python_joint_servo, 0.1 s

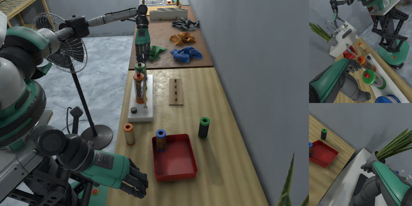R joints 73 80 -56 134 -112 80 -127, 422 -252 303, 0 0 -100, 100 0 0, 96, tips 15 -12 123, 21 106 124, 4 106 125, -13 107 122, -28 104 102. L joints 78 72 -67 59 118 -104 -100, 432 495 245, -1 1 -100, 4 100 1, 77, tips 16 -1 124, 21 -93 126, 4 -92 125, -13 -93 122, -28 -94 107. Torso joints 313. Base. Camera 532 -521 806, -3 75 -66, 100 0 -4
right.servo_j([1.273, 1.400, -0.974, 2.334, -1.955, 1.391, -2.222])
right.gripper.move(0.096)
right.move_thumb(0.015, -0.012, 0.123)
right.move_index(0.021, 0.106, 0.124)
right.move_middle(0.004, 0.106, 0.125)
right.move_ring(-0.013, 0.107, 0.122)
right.move_little(-0.028, 0.104, 0.102)
left.servo_j([1.368, 1.261, -1.174, 1.036, 2.058, -1.816, -1.745])
left.gripper.move(0.077)
left.move_thumb(0.016, -0.001, 0.124)
left.move_index(0.021, -0.093, 0.126)
left.move_middle(0.004, -0.092, 0.125)
left.move_ring(-0.013, -0.093, 0.122)
left.move_little(-0.028, -0.094, 0.107)
torso.move(0.313)
base.move(0.000, 0.000, 0.000)

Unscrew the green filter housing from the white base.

right.servo_j([1.272, 1.400, -0.974, 2.331, -1.955, 1.390, -2.224])
left.servo_j([1.327, 1.344, -1.161, 1.193, 2.108, -1.699, -1.591])
left.move_index(0.021, -0.092, 0.126)
left.move_ring(-0.013, -0.092, 0.122)
left.move_little(-0.028, -0.094, 0.108)
